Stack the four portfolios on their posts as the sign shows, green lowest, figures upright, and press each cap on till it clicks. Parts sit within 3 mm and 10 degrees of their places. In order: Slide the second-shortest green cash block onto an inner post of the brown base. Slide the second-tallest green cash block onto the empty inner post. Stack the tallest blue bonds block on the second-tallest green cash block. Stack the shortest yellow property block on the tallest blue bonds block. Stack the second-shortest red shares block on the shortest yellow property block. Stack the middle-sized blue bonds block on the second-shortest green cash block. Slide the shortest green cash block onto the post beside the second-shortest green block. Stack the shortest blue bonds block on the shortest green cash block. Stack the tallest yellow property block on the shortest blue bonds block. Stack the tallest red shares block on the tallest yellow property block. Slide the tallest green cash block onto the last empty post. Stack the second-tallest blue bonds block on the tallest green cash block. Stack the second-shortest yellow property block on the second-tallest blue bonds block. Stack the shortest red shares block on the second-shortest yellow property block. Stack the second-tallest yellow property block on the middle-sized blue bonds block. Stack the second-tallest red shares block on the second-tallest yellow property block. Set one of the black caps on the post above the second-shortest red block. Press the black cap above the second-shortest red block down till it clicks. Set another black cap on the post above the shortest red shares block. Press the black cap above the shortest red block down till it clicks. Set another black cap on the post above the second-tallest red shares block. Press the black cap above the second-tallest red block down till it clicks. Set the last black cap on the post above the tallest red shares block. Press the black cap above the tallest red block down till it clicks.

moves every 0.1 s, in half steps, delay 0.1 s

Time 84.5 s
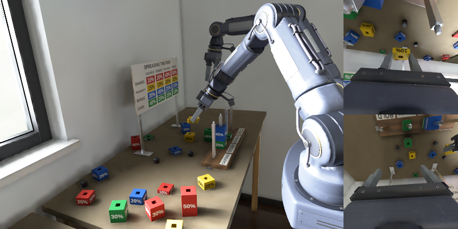C517 R546544548485599507457500410110e620483500 L523577498445581519467500406044e574487422

L599466518500512500500
L599470518500512500500
L589484516500512500500
L576496512501510498500
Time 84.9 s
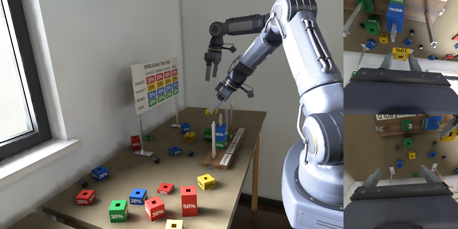C517 R546544548485599507457500410110e620483500 L544571502447581524459500409044e583485420

L543504506
L515504500500502500500
hold
hold
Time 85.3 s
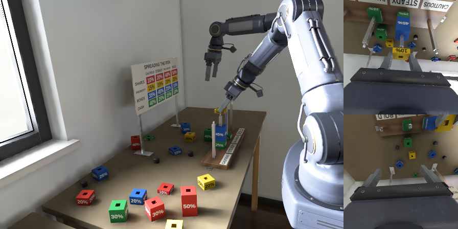C517 R545544548485599507457500410110e620484500 L549572504448582525457500410044e585485421

hold
L501500498
L502504496501500498500
L502508496
L500508496
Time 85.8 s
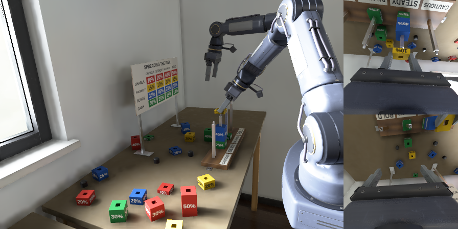C517 R546544548485599507457500410110e620484500 L549573504449582525457500410044e585485421

L500508496
L501508498
L501508498
L501508498
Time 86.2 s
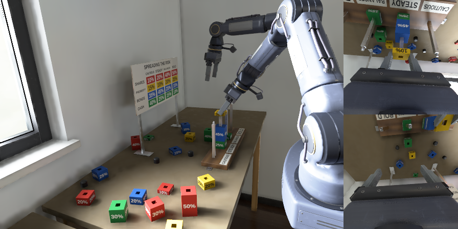C517 R546544548485599507457500410110e620484500 L549575504449582525457500410044e585486421

L502508496
L502508496
L499508497
L499508497
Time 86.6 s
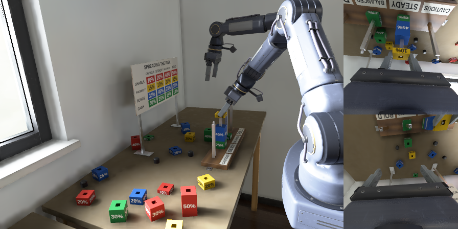C517 R546544548485599507457500410110e620483500 L549577503449582525456500410044e586487423

L502506496
L502502496
hold
hold
hold
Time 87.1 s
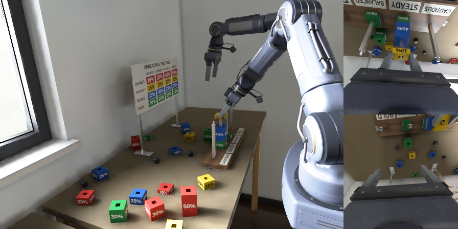C517 R546544548485599507457500410110e620483500 L549578503449582525457500410044e586487423

L501518498
L501538498498500499500
L502546496
L502540496500500500519
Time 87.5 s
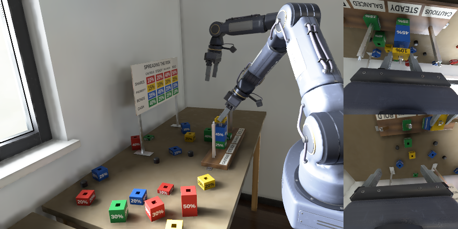C517 R546544548485599507457500410110e620483500 L549584503449582524457500410044e586489425

L502524496
hold
hold
L499498497
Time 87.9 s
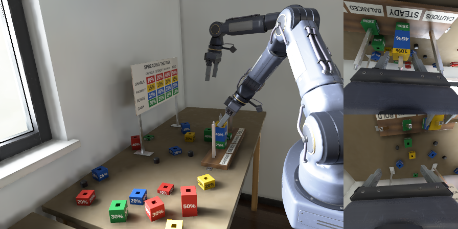C517 R546544548485599507457500410110e620483500 L550588503449582525456500410063e588492427

hold
hold
hold
L499468497
L496436494
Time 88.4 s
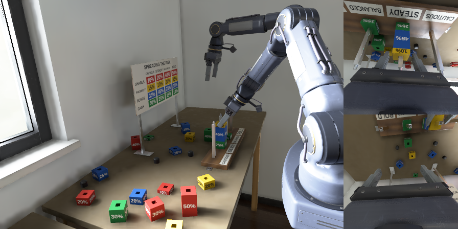C517 R546544548485599507457500410110e620483500 L549588503449582525456500410063e587492427

L484412486501498498500
L466410474499496497500
L439428460497494497500
L421456447498492495500
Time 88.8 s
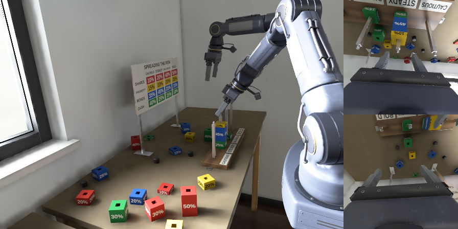C517 R546544548485599507457500410110e620483500 L544570500449583524458500409063e581482417

L411486443498492495500
L410502441497494497500
L409516440499494497500
L409524440499494497500
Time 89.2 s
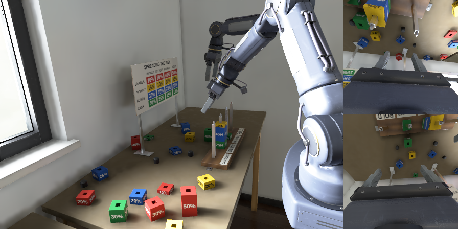C517 R545544548485599507457500410110e620484500 L528567490451585520462500407063e573479411

L412528441497494497500
L410528441497492497500
L411528443500494496500
L410530441500494496500
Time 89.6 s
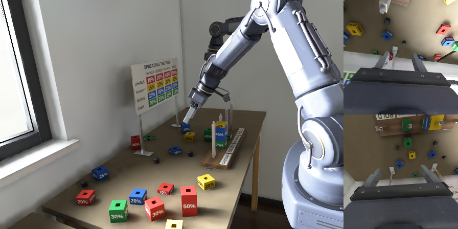C517 R546544548485599507457500410110e620483500 L506574476453587516467500405063e560480406

L410528441500494496500
L412528441499494497500e438518481
L414526442499494497500
L414528442499494497500
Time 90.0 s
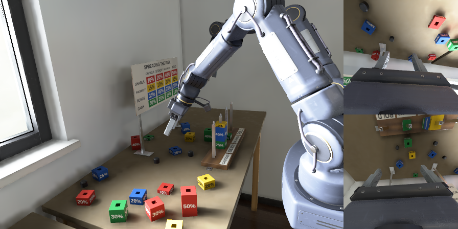C517 R546544548485599507457500410110e620484500 L489580465455588514471500404063e551482403

L411528443500494496500
L411528443500494496500
L411528443499494497500
L414528442499494497500
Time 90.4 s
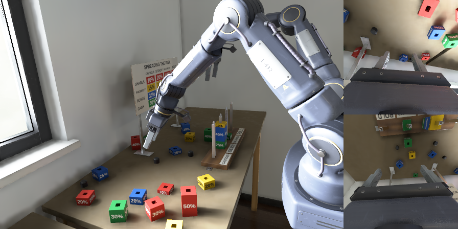C517 R545544548484599507457500410110e620484500 L468587451457590511476500403063e535489397

L415528445500494496500
L412528441500492496500
L410528441499494497500
L410528442499494497500
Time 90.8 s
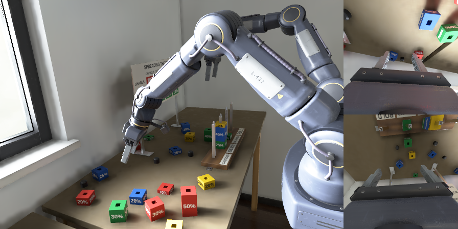C517 R545544548485599507457500410110e620484500 L452593440459591509480500402063e526495393

L413528444500494496500
L415528445500494496500
L422524448499494497500
L436520456
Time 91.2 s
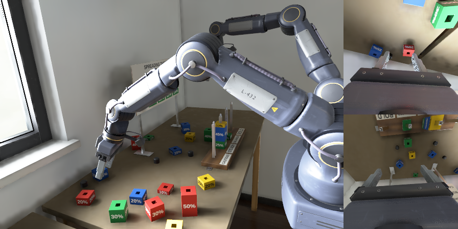C517 R545544548485599507457500410110e620484500 L432599428462592506484500401063e514508388

L463510475500498500500
L485504489
L498498499
hold
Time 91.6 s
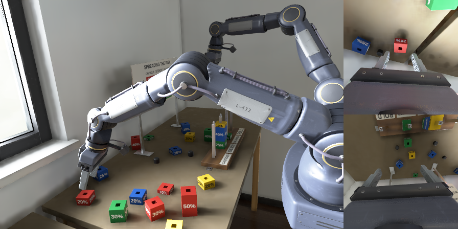C517 R545544548485599507457500410110e621484500 L423602421463593505486500401063e509516386

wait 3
L502498501
hold
hold
L503498499
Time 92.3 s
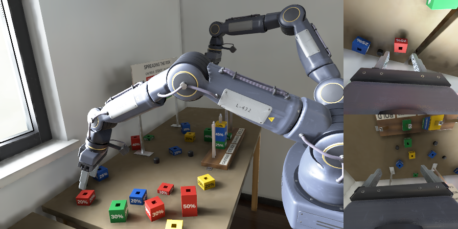C517 R545544548485599507457500410110e620484500 L423602422463593505486500401063e509516386

hold
L501502498
L496520500
L491540500
L488554501
L487558501500500500492
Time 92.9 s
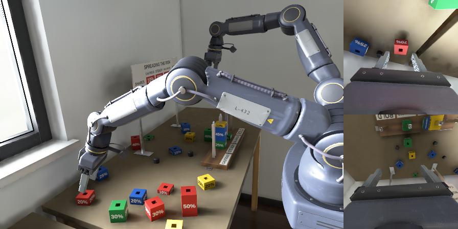C517 R545544548485599507457500410110e620484500 L422608422463593505486500401063e507522387

L488552501
L491542500
L496522498
hold
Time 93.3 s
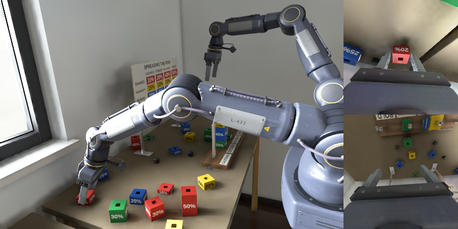C517 R545544548485599507457500410110e621484500 L419618422463593505486500401055e505530389

hold
L502498501500502500478
hold
hold
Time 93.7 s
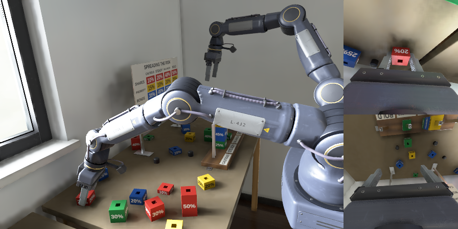C517 R545544548485599507457500410110e621484500 L419619423463593505486500401044e505531389

hold
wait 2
L527484494
L555470489500498500500
L578454487
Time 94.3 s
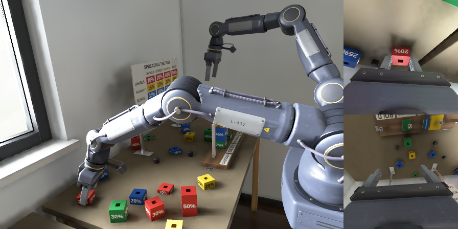C517 R545544548485599507457500410110e620484500 L421618422463593505486500401044e506528388

L591450488
L593448487500498500500
L593452489
L581458490501498498500
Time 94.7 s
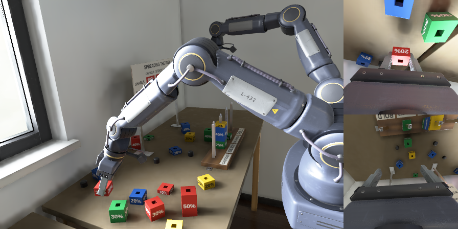C517 R545544548485599507457500410110e620484500 L441607420462592505487500401044e518501386

L562468493
L532484497
Le502496496
L501498498
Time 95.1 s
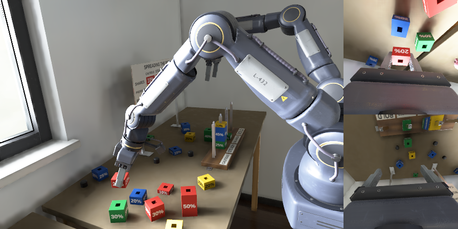C517 R546544548485599507457500410110e620484500 L452602419463593505488500401044e523495385

hold
hold
hold
B501497496
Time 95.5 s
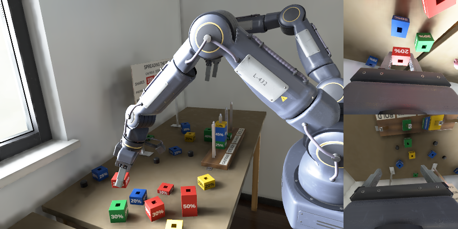C517 R545544548485599507457500410110e620483500 L452602419463593505488501401044e523495385

B504488485
B508476469
B512464453
L506496507497498501500 B515454441
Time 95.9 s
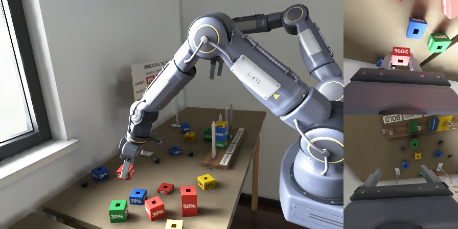C517 R556543559485599509451501413110e626484505 L454602436463593508481501402044e524495394

B516448435
B516445430
B516446430
L502498496 B515450435
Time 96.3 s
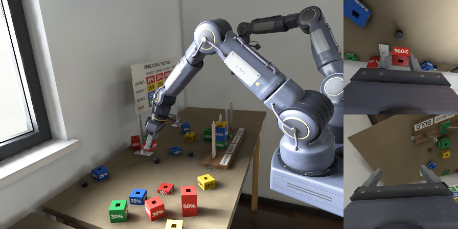C517 R596544592487599511435500424110e652483524 L472602491465593514463500407044e531495435

B513458446
B510468458
B506481475
hold
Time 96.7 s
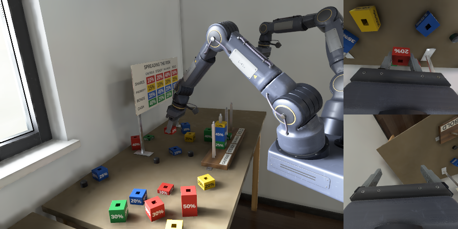C517 R631544611488599513424499435110e680483537 L493602531467593518450499414044e545495471

hold
hold
hold
hold
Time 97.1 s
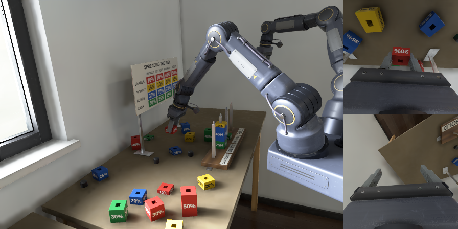C517 R630544610489599513424500435110e680483537 L493602530468593519450500414044e545495471

hold
hold
L523484488
L545470476500498500500
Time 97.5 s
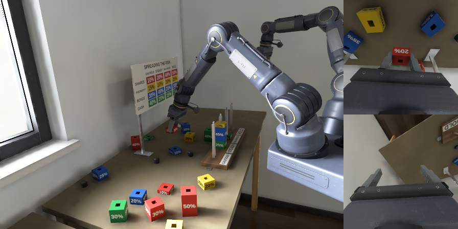C517 R631544611489599513424500435110e680483537 L493602530468593519450500414044e545495471

L567456466
L577450460500496500500
L582446458
L581450460500496500500
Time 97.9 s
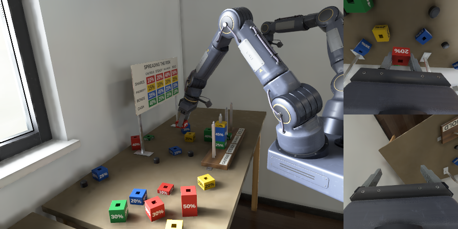C517 R631544611489599513424500435110e680483537 L508592524467592519451500413044e555484466

L581448460
L582448458
L580450457498496499500
L582450458
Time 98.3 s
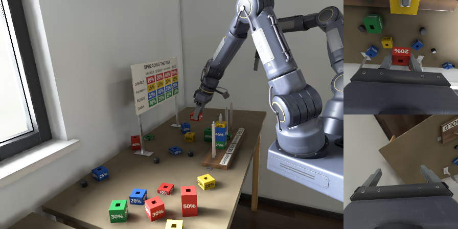C517 R631544611489599513424500435110e680484537 L528580514466592518453500412044e569472451

L582452458500496500500
L584456459500496500500
L573472463
L559488470500498500500
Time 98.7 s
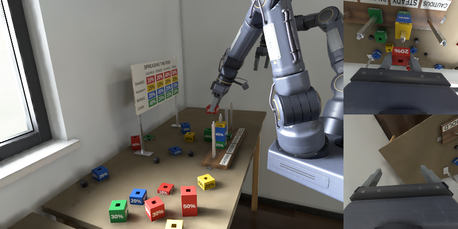C517 R631544611489599513424500435110e680484537 L543572507466592517455500411044e574468439

L537498481500498500500
L515502491
L501502498
hold
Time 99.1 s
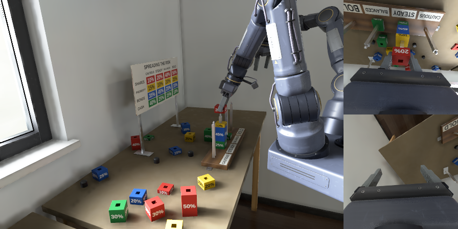C517 R631544611489599513424500435110e680484537 L549572504466592517456500410044e575468434

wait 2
L500500496
L498500495498500499500
L499502493
L500504496
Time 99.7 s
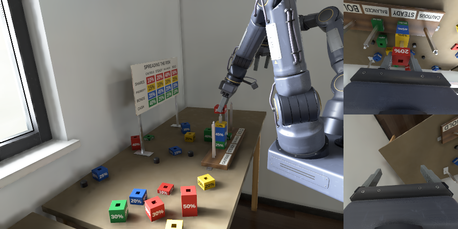C517 R631544611489599513424500435110e680484537 L549572504466593516456500410044e575468434

L501506498
L501508498
L502508496
L502508496
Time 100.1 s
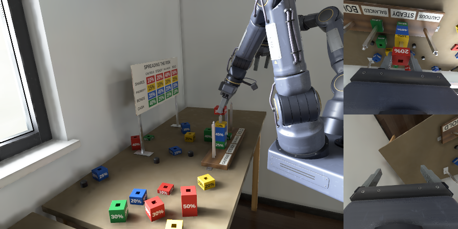C517 R631544611489599513424500435110e680484537 L549573504466593516456500410044e575468435

L501508498
L499508497
L499508497
L501508498
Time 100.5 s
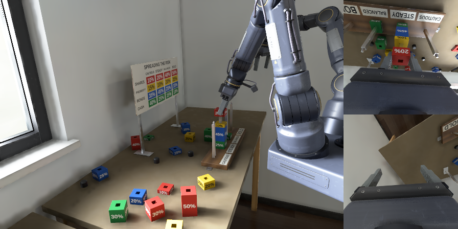C517 R631544611489599513424500435110e680484537 L549575503466593516456499410044e575468437

L501508498
L501508498
L501506498
hold
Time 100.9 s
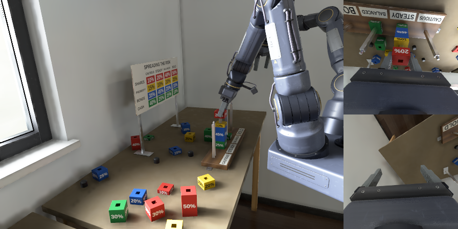C517 R631544611489599513424500435110e680484537 L549578503466593516456499410044e576468439

hold
hold
L501522498
L501542498501500498519
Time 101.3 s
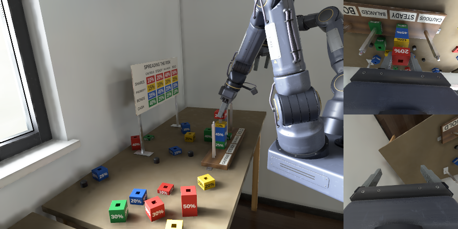C517 R631544611489599513424500435110e680484537 L549578504466593516456500410044e576468439

L499536497
hold
L502500496
hold
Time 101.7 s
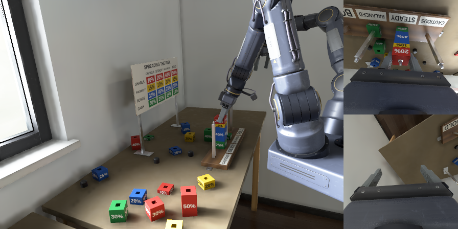C517 R631544611489599513424500435110e680484537 L549584503467593516456500410049e577469445

hold
hold
hold
Le487502499
Le472504494
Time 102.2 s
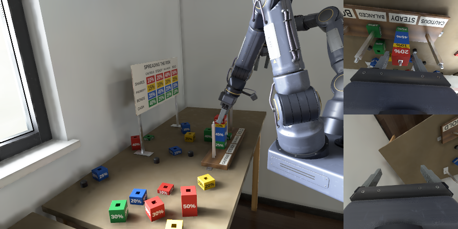C517 R631544611489599513424500435110e680484537 L549584503467593516456500410063e577469445

Le462508492
Le462510492
Le462510492
Le464510493
